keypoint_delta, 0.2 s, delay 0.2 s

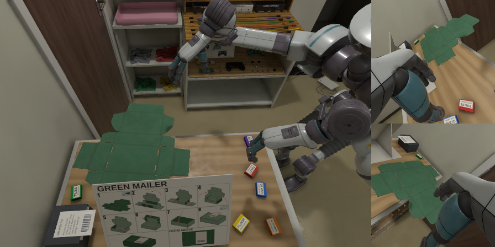R 25 561 678, 0 100 0, -91 0 -42, 119, tips 21 -14 152, 30 130 154, 6 130 155. L 269 604 336, 0 100 -1, 100 0 -6, 62, tips 22 -17 153, 30 -99 155, 6 -99 155. Base. Camera 818, 1 79 61, 100 -1 0

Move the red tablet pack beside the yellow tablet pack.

R500500500 L499547526491500485510500519t500497500i500504500m500505500 B500500500
